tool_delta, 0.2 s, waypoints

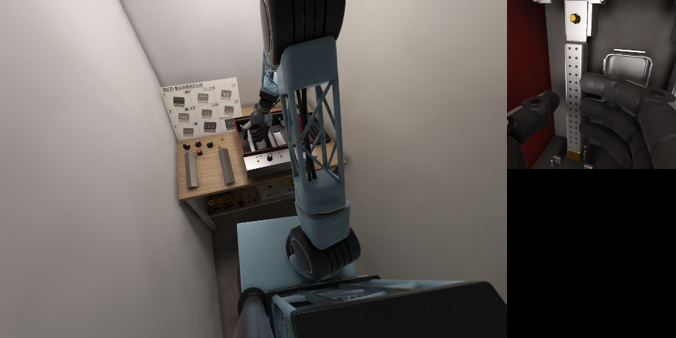R 6 706 667, -25 97 -7, 94 26 23, 24, tips 0 -51 176, 30 -4 167, 0 -4 167, -30 -4 167. Base. Camera 795, 0 84 54, 100 0 0

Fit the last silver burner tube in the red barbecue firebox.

R515497452500500500499t500500499i500500500m500500501r500500500 B500500500
